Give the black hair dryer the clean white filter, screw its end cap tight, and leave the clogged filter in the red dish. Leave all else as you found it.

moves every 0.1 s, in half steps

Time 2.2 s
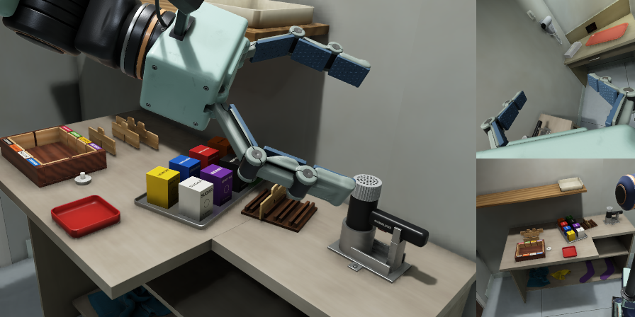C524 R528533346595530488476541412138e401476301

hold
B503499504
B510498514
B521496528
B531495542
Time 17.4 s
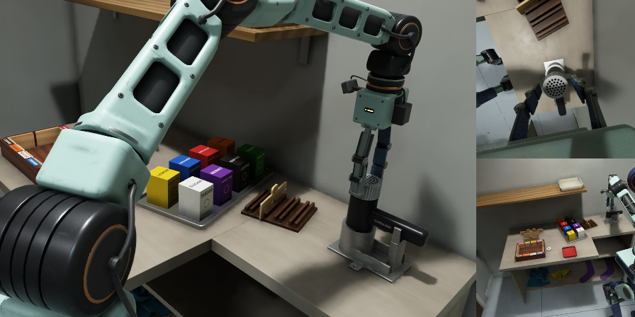C524 R568597452500600501574499568073e493514408

R500500500500610500500
R498500501500608500500
R500500500500608500500
R502500499501608502500
R500500500501608502500
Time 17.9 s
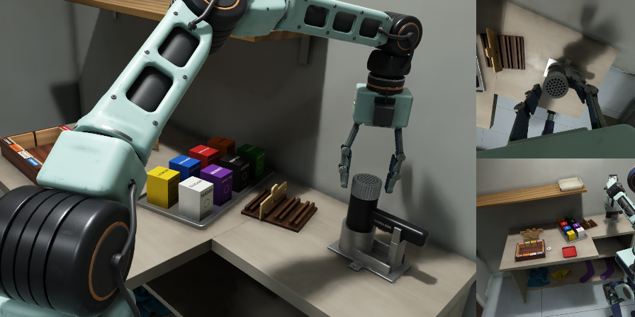C524 R568597452500600501596500472073e490518412

R500500500500606500500e490520517
R500500500500584500500
R498500501500558500500
R502498499500530500500
hold
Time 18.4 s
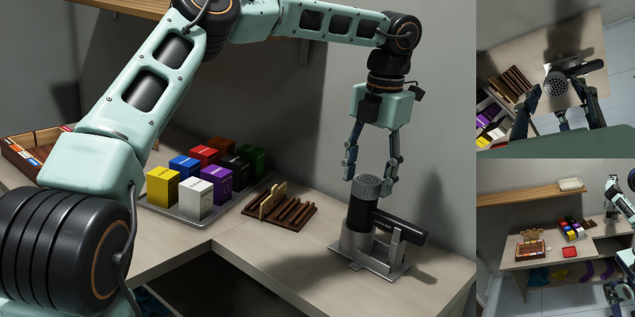C524 R568597452501600501565500424073e488521415

R500502500
hold
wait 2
R500500500500500500460
R500500500500500500460
R500500500500500500460
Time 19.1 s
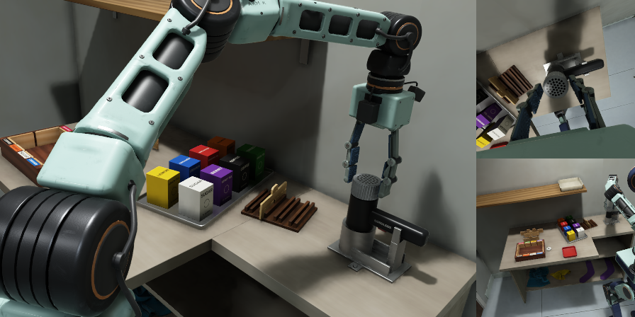C524 R568597452501600501566500425061e488521415

R500500500500500500460
R500500500500500500460
R500500500500500500490
R500500500500500500490
R500500500500500500490
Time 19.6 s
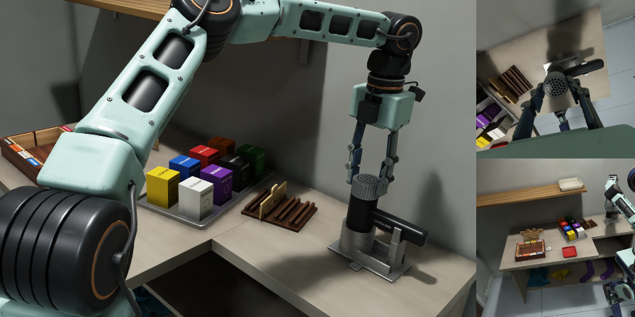C524 R568597452501600501566500425054e488521415

R500500500500484500500
R500500500500456500500
R500500500500428500500
R500500500500408500500
R500500500499396498500e506488491
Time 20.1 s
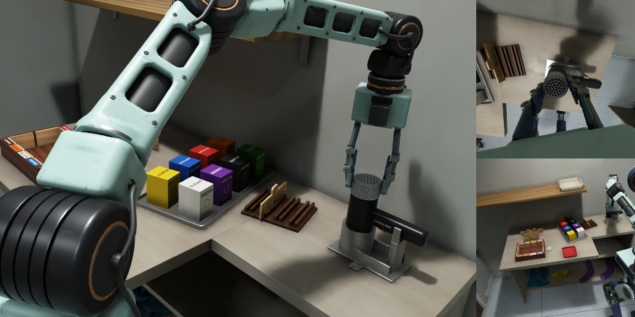C524 R568597452500600501597500474054e490519412

R500500500499390498500
R500500500499390498500
R500500500499390498500
R500500500499390498500
R501502502499392498500e508488487
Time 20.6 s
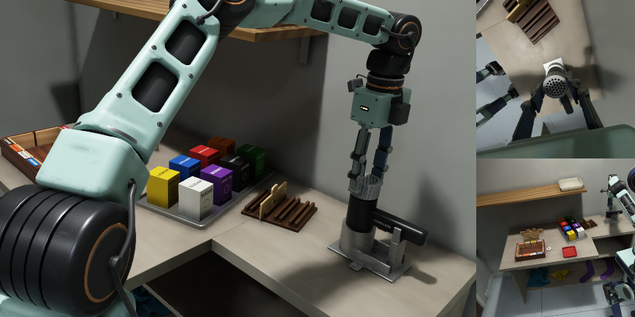C524 R568597452501600501572499569054e492514408

R503502500500390500500
R503502500502390499500
R500502500502392499500e505486486
R498502501500392497500
R500502503500392497500
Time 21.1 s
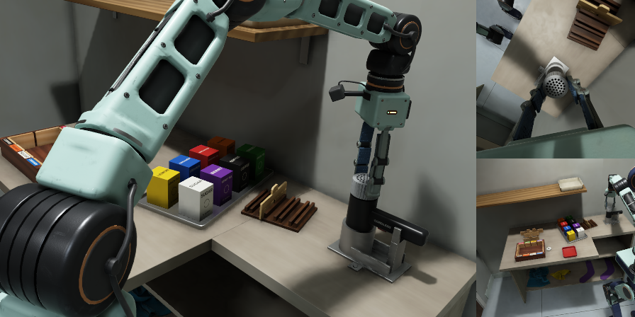C524 R568597452501600500477500597054e495511405

R501502502502390499500
R501502502502390499500
R501502502502390499500
R501502502502390499500
R501502502502392499500e511492484
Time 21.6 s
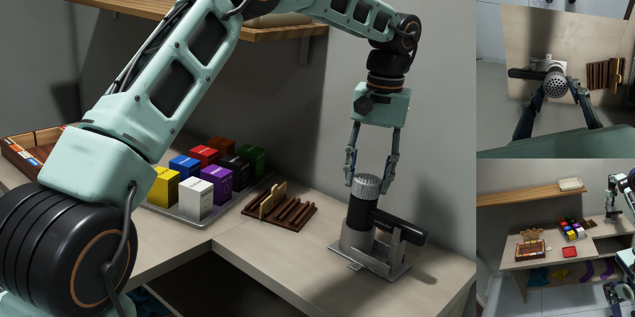C524 R568597452501600501405501531054e499508399

R500502503502390499500
R498502501500390500500
R498502501500392500500
R500502500501390502500
R500502500501390502500
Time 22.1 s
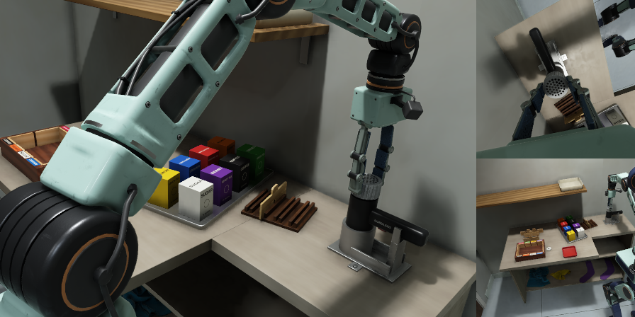C524 R568596452501600501425501433054e504507395

R498502501500394500500e511496487
R498502501500392500500
R498502501500392500500
R500502500500406500500
R500502500500430500500
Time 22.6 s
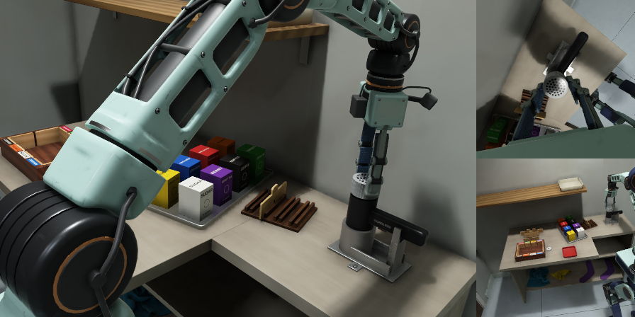C524 R568596452501600501510501400054e507506391

R500502500500458500518
R500502500500480500500
hold
R500500500
hold
hold
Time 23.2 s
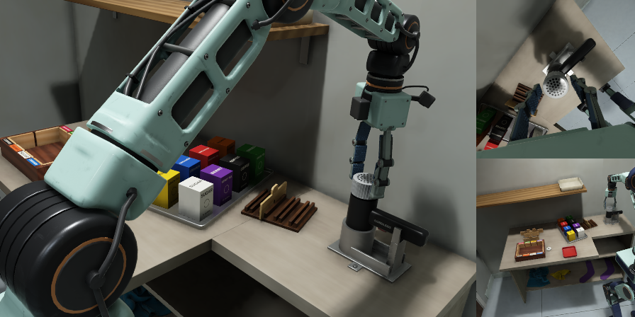C524 R568597452501600501523501403072e508506390

R500500500500516500500
R500500500501544502500
R500500500501572502500
R502500499500594500500
R500500500500606500500e478502521
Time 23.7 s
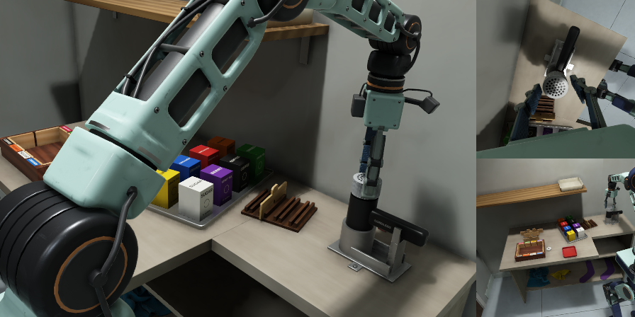C524 R568597452501600501474501404072e506506392

R500500500500608500500
R500500500500608500500
R500500500501610502500
R500500500501608502500
R500500500500610500500
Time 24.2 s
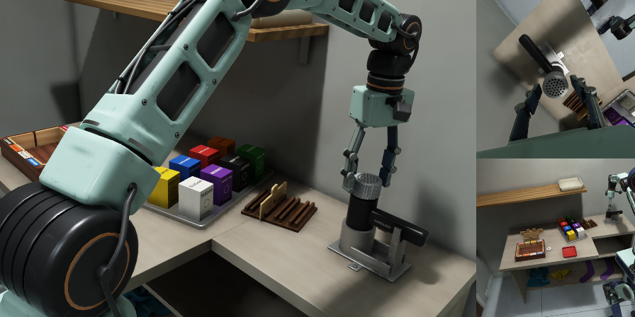C524 R568597452501600502404501473072e502507396

R500500500500608500500
R500500500501610502500
R500500500501608502500e484510522
R500500500498608501500
R498500501498606501500
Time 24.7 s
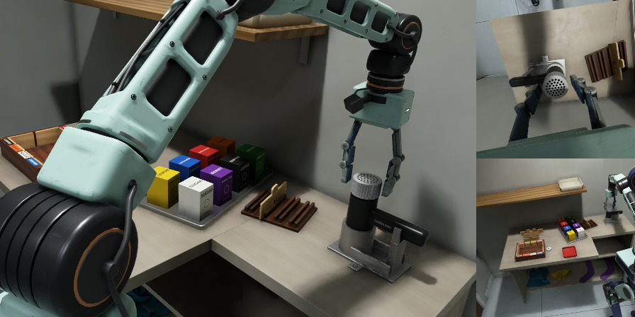C524 R568597452501600501427500568072e498509401

R503498500500608500500
R502500499500610500500
R500500500500608500500
R500500500502608499500e483510517
R500500500503608500500
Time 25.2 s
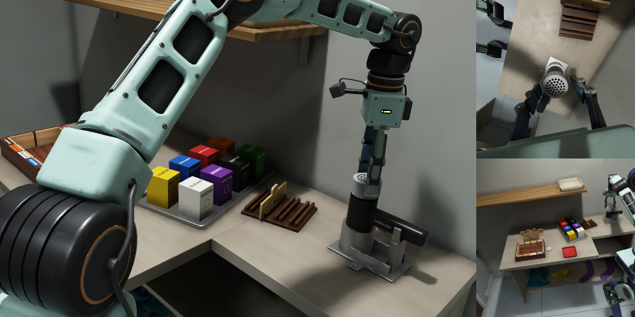C524 R568596452501600501521499598072e494512406

R498500501501608502500
R500500500501610502500
R500500500500608500500e487518519
R500500500498608501500
R500500500500610500500
